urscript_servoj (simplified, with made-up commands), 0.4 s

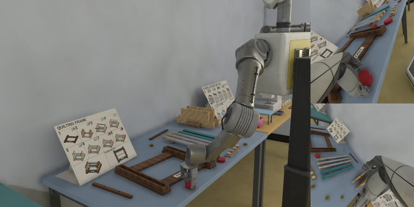R joints 34 104 -26 119 112 -52 -10, 531 -431 534, 0 0 -100, 77 64 0, 104, tips 9 -10 133, 25 112 135, 6 113 135, -11 113 131. L joints -35 52 -26 109 22 -17 9, 252 416 19, 0 0 -100, -92 40 0, 44, tips 14 -20 134, 26 -80 135, 7 -79 135, -11 -47 60. Torso joints 933. Base. Camera -725 1384 739, 77 -60 -22, -62 -78 -3
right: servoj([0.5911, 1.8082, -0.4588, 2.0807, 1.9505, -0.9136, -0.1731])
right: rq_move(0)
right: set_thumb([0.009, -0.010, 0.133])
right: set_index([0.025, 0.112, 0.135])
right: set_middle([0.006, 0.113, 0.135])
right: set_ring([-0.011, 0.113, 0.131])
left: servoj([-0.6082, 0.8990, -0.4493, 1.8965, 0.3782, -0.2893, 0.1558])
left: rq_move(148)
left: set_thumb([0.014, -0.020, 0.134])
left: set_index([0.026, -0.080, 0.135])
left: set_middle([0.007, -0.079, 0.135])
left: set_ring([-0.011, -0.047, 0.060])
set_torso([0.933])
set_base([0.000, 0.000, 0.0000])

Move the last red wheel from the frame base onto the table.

right: set_middle([0.007, 0.113, 0.135])
left: servoj([-0.6081, 0.8993, -0.4488, 1.8974, 0.3782, -0.2901, 0.1563])
left: rq_move(142)
left: set_thumb([0.014, -0.019, 0.134])
left: set_index([0.026, -0.081, 0.135])
left: set_middle([0.007, -0.080, 0.135])
left: set_ring([-0.011, -0.046, 0.060])
set_base([0.000, 0.000, -0.0001])
